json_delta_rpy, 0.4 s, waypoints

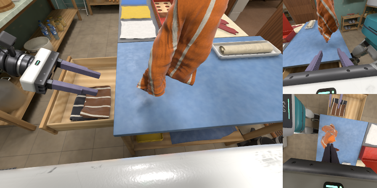R 396 -148 1216, 3 6 -100, 100 -1 3, 2. L 405 129 942, -1 -86 -50, -100 0 0, 64. Base. Head -5 56. Camera 141 -6 1249, 56 -5 -83, -9 -100 0

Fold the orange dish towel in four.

{"right": {"position": {"x": 1.1, "y": 0.5, "z": 0.2}, "rotation": {"roll": 0.1, "pitch": 0.3, "yaw": -3.8}, "grip": 0.00}, "left": {"position": {"x": -2.1, "y": -2.6, "z": 1.5}, "rotation": {"roll": 0.0, "pitch": 0.0, "yaw": 0.5}}}
